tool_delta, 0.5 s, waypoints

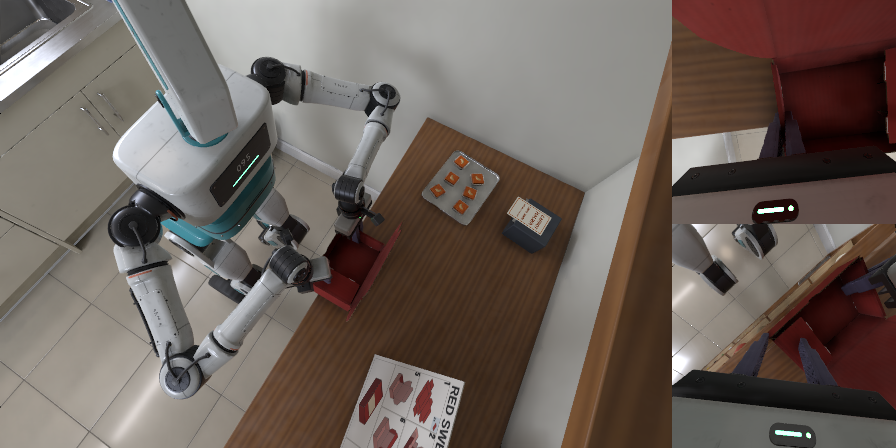R -14 936 225, 21 97 10, 96 -22 18, 57. L 110 989 377, 18 98 -10, -50 0 -86, 6. Base. Camera 1785, 4 92 39, 100 -4 0

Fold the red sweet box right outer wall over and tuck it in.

R491492502501501502499 L500502501499500501501 B500500500
